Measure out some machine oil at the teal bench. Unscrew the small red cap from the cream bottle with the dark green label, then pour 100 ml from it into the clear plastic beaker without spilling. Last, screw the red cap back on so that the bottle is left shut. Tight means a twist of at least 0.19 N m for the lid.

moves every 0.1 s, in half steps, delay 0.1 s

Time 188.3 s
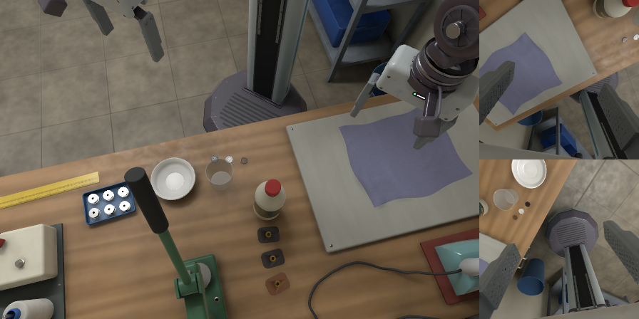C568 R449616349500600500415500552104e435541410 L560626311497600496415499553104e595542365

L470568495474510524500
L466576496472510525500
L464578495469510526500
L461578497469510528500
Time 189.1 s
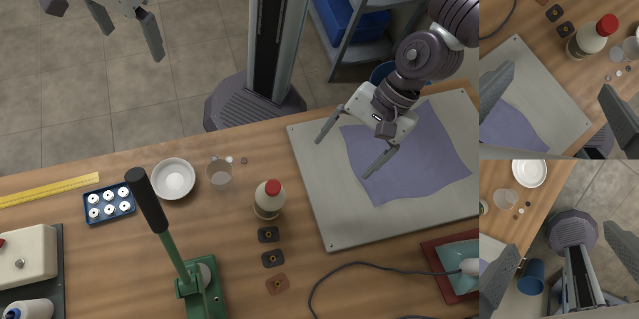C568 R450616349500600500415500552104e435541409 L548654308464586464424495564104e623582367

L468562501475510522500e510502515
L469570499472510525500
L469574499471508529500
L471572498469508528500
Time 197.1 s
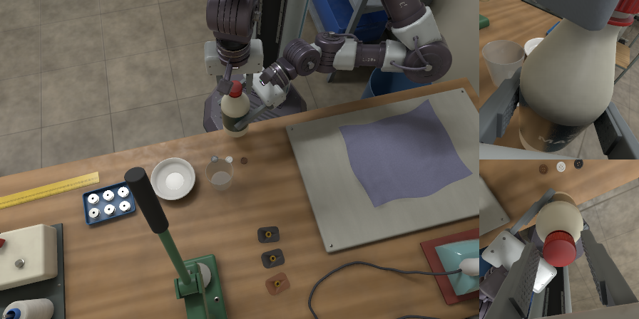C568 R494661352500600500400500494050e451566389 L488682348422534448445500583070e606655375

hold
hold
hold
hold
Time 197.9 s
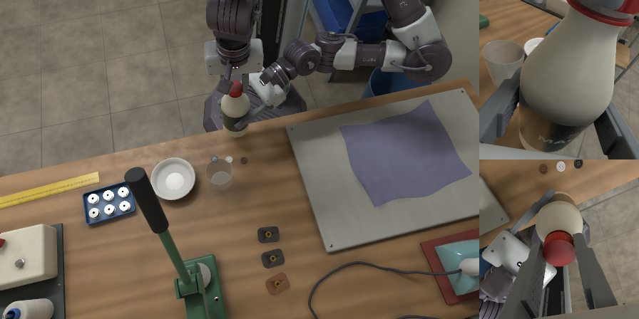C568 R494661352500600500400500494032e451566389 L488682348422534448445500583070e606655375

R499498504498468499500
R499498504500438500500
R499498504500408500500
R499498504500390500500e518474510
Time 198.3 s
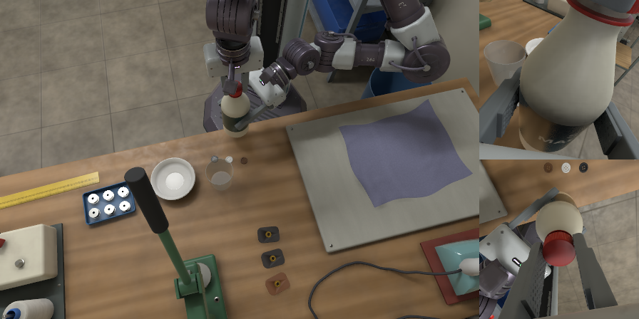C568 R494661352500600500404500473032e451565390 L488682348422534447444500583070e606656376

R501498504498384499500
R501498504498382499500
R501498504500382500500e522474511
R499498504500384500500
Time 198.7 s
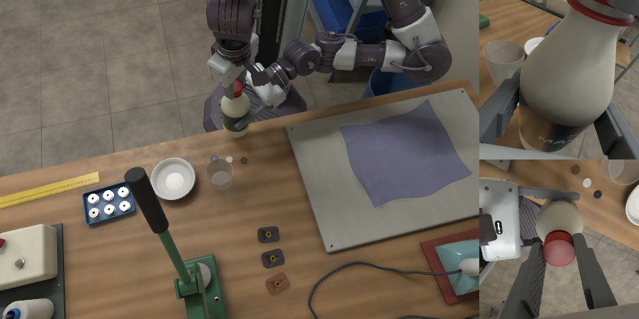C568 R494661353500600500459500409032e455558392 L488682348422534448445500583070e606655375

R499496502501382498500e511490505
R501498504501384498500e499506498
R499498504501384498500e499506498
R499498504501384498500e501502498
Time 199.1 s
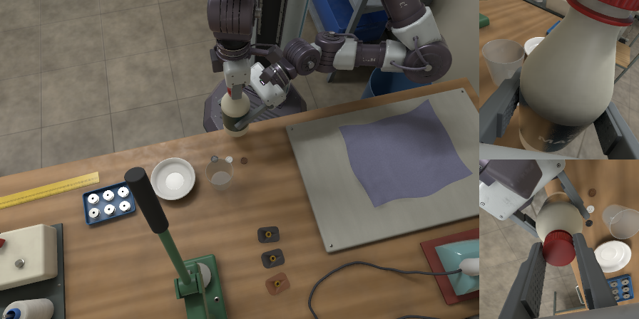C568 R494660352500600500528500404032e457557393 L488682348422535448445500583070e606655375

R499498504501384498500e499506498
R501498504500382500500e501506496
R501498504500382500500e503504497
R499498504502382501500e501506496
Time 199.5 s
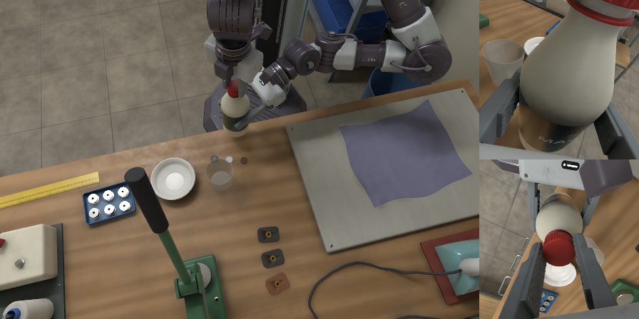C568 R494660352500600500589500454032e456557393 L488682348422535448445500583070e606655375

R499498504502384499500
R499498504502384499500e502502499
R499496504500382500500e501504498
R501496504500384500500e499506498 L499496504496500501500
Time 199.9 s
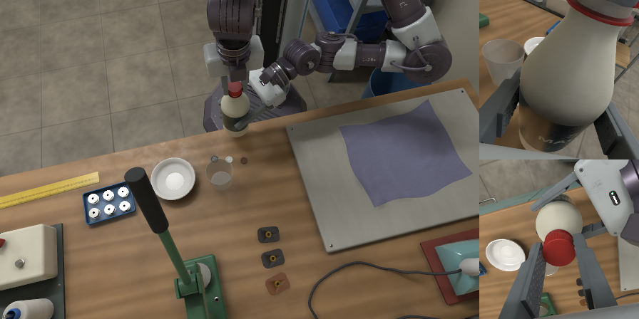C568 R494660352500600500594500533032e457556393 L488682348422535448445499583070e606655375

R499496504502384501500e501504498
R499496504502382501500e501504498
R499498504502384499500e502504499
R499498504502384501500e504500499 L501498502
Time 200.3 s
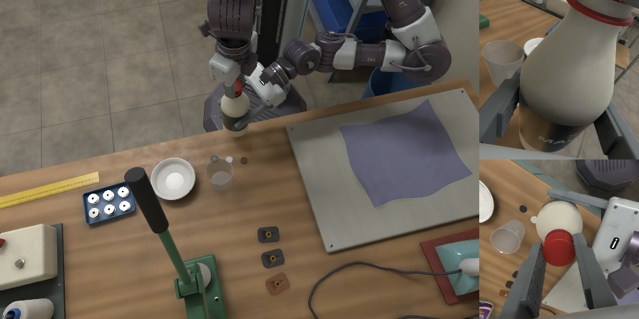C568 R494660352499600499541501591032e456557393 L488682348422534448444499583070e606655375

R499496504502382501500e504502499
R499496504502396501500
R499498504502418501500e506500500
R499492502500446500500 L499496504
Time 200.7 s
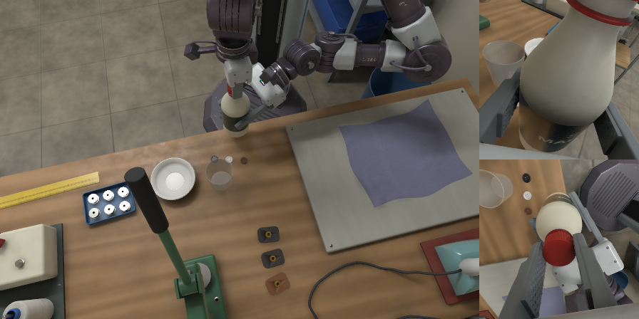C568 R494660353500600500459500591032e457556394 L488682348422534448445500583070e606655375

R499482504e494500500
R499472504e493496502 L499498504500500500500
R499468504
R499474504
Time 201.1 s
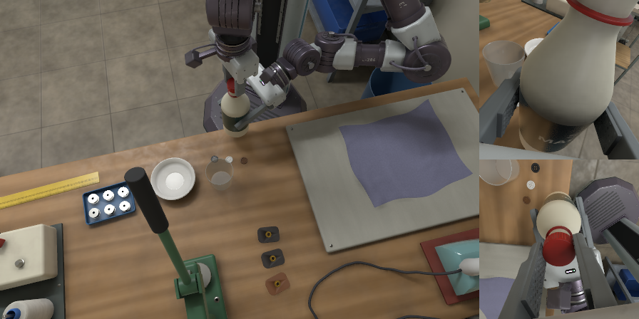C568 R494657353500600500444500583032e455555394 L488682348422534448445500583070e606655376

hold
hold
hold
hold
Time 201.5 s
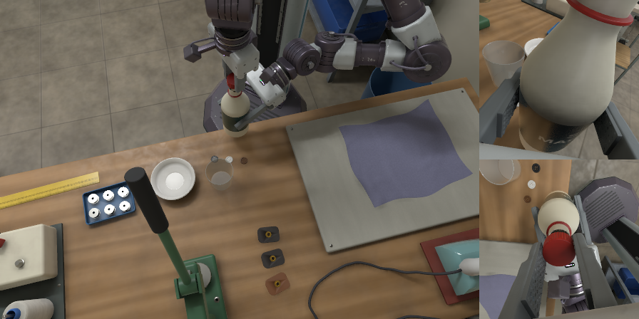C568 R494654353500600500445500583032e456554395 L488682348422534448445500583070e606655376

hold
hold
R498496506
hold
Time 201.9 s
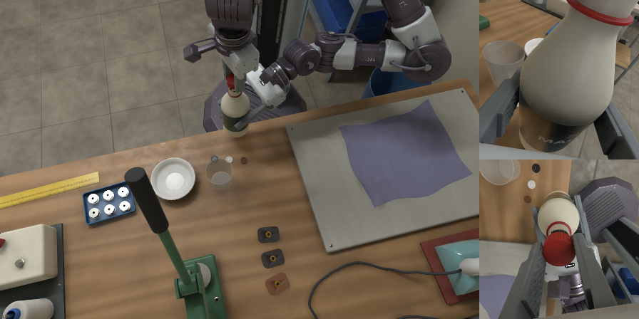C568 R494654353500600500445500583032e456554395 L488682348422534448445500583070e606655376

hold
hold
R486488511 L505496491497500495500
R474478517 L513496479493502488500
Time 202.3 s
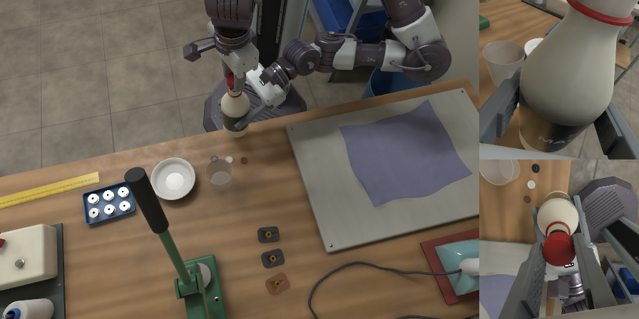C568 R494653353500600500445500583032e455553395 L488682348422534448445500583070e606655376

R458474523 L519494464489502480500
R448476526 L523494452487502475500
R441482528 L528494442484502470500
R441490530 L532494434481504465500
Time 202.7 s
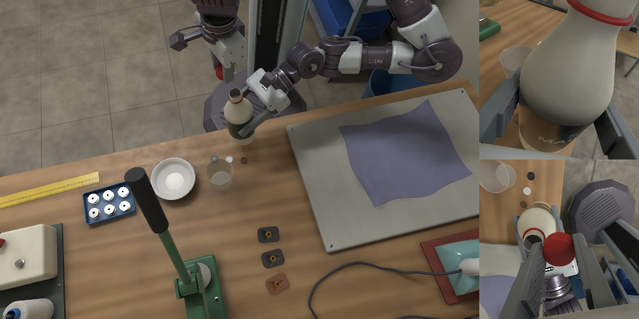C568 R487649356500600500445500583032e448549399 L491682341426540446446512583070e607649370

R443498531 L535494433479504465500
R445500530 L533494433479504465500
R451500525 L529498431481504465500
R460500522 L526500428481502465500
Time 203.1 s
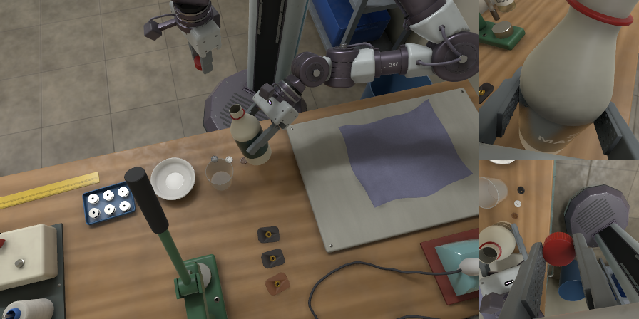C568 R475648361500600500445500583032e438547403 L498681327435549442454535582070e609637362

R475500513 L520508427481502465500
L513512427479502465500e474486467
L509514428479504465500e468494467
L508514429481504465500
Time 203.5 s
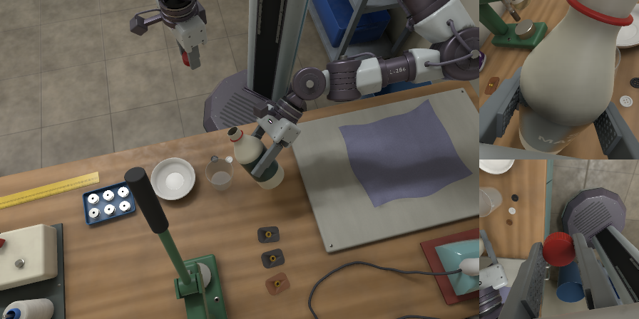C568 R470649364500600500445500583032e433546405 L502683312446555436466555576070e607632356

L508514438481502465500
L507514450481502465500
L505514470479502465500
L507514483479500467500
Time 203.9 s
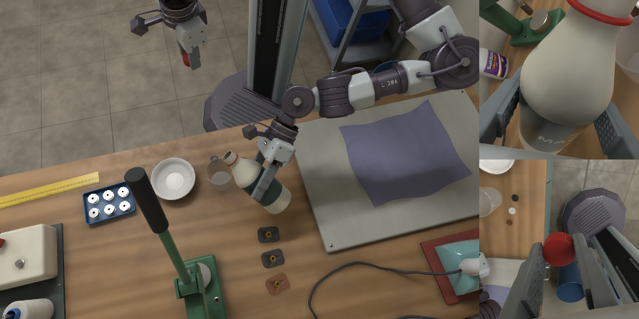C568 R470649364500600500445500583032e433546405 L504687298460558429486572568070e599634351

R501498504 L508514494480500469500
L507512498481500471500
L506508500484500476500
L504506501487500481500
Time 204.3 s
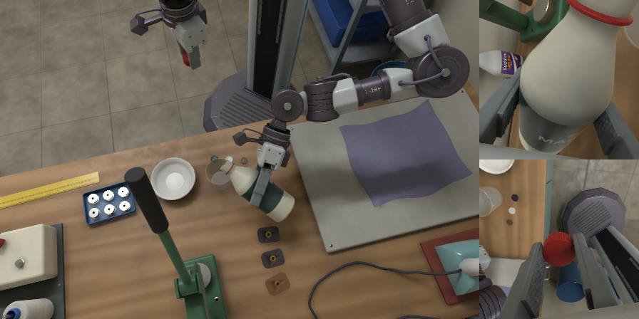C568 R470648364500600500445500583032e433546405 L505690295471556423501581559070e595638350

L503502503491498489500
hold
hold
L499496504500500500500
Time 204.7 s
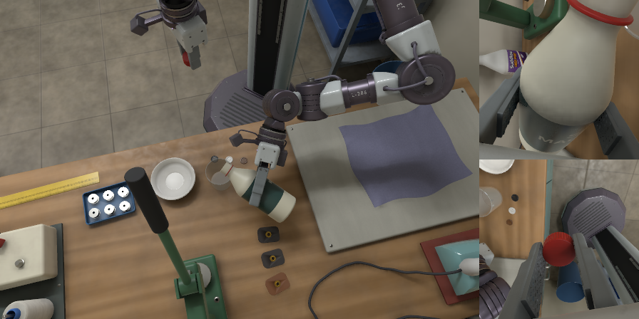C568 R470649364500600500445500583032e433546405 L506691295476554419507584554070e591639348

hold
hold
hold
hold
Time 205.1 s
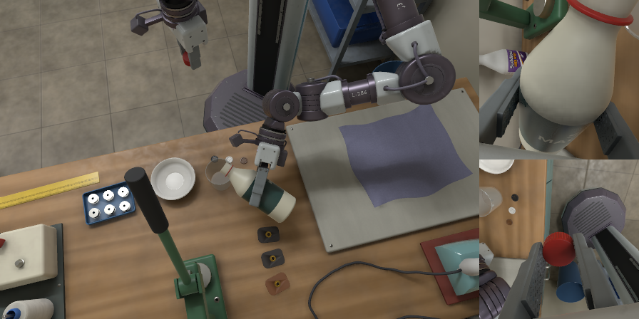C568 R470648364500600500445500583032e433546405 L506691295476554419507584554070e591639348

hold
L500498506
hold
hold
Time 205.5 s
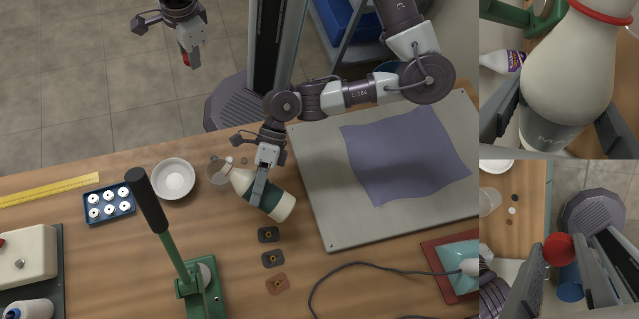C568 R470648364500600500445500583032e433546405 L506691295476554419507584554070e591639349

L498496506
hold
hold
hold
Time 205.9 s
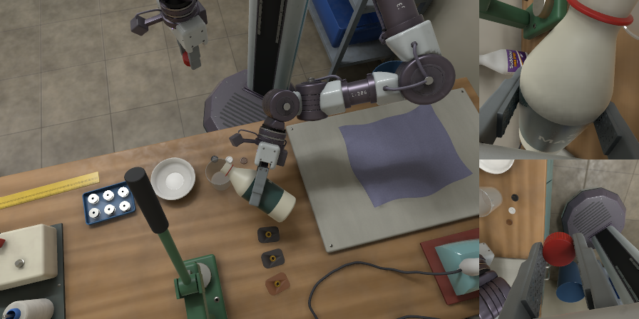C568 R470648364500600500445500583032e433546405 L506691295476554419507584554070e591639348

hold
hold
hold
hold
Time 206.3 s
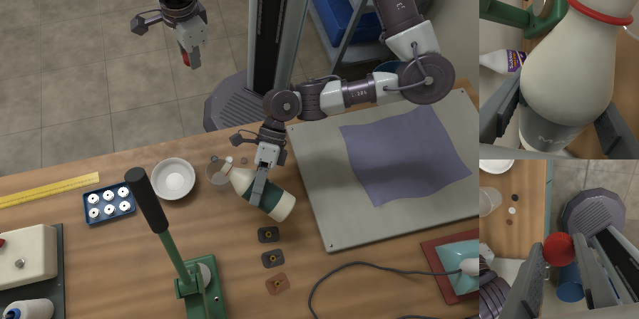C568 R470648364500600500445500583032e433546405 L506691295476554419507584554070e591639348

hold
L501494504493500489500
L503490505487500480500
L501490504486500477500
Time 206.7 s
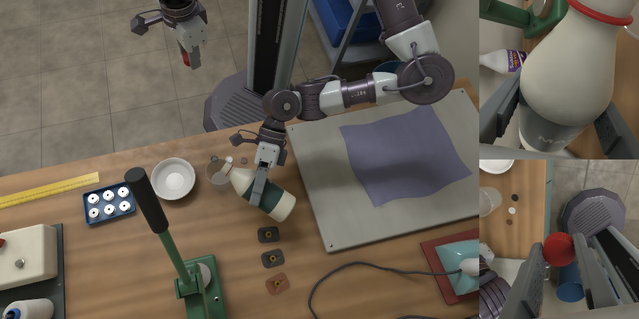C568 R470648364500600500445500583032e433546405 L506691295477554419509584553070e590639348

L503490503489500482500
L504490501491500487500
L504490501494498492500
L503492503495498494500
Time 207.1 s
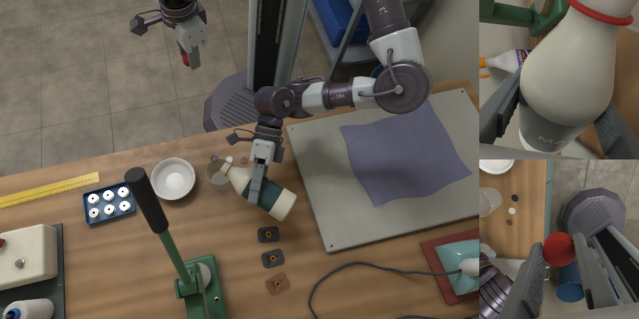C568 R470649364500600500445500583032e433546405 L507690295483550415521586546070e576636340

L500494506495500494500
hold
L498494506
hold
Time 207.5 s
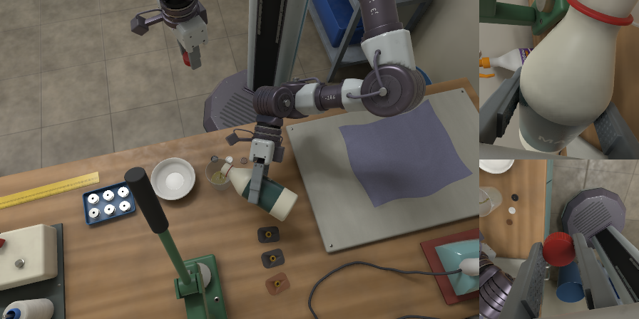C568 R470648364500600500445500583032e433546405 L507689295484549414523586545070e572635338

hold
hold
L500494508499500498500
Le486492492
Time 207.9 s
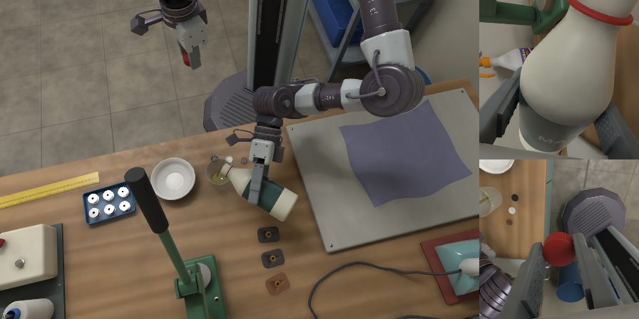C568 R470648364500600500445500583032e433546405 L507689295485549414523586545070e572635338

L498494506e486488492
Le492484491
hold
L500494508498500499500e488484490
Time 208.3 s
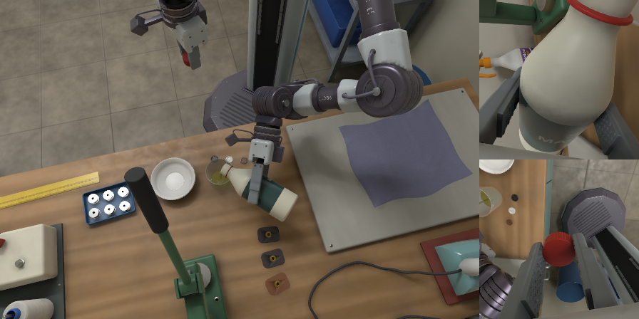C568 R470649364500600500445500583032e433546406 L507689295485548414524586544070e569632336

Le486482490
hold
Le489488495
L500494508499500498500
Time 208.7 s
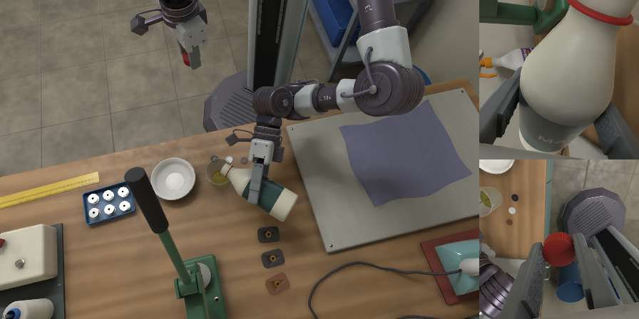C568 R470649364500600500445500583032e433546405 L507689295485548414524587544070e566629334

hold
Le495488494
hold
hold
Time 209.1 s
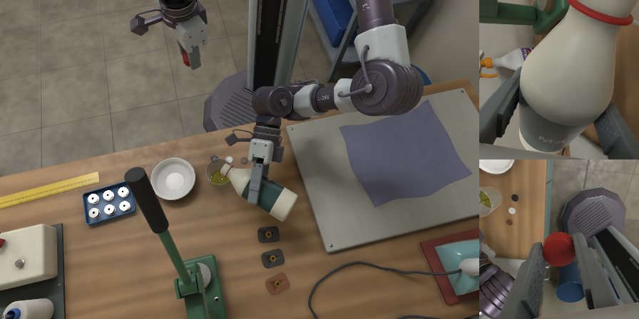C568 R470649364500600500445500583032e433546405 L507689295486548413525587544070e565626333

hold
hold
hold
hold
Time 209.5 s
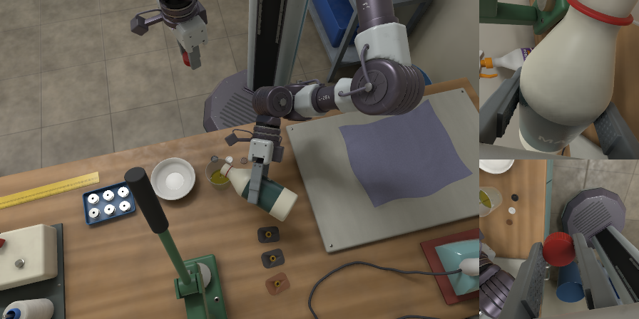C568 R470648364500600500445500583032e433546405 L507689295486548413525586544070e564626333

hold
hold
hold
hold
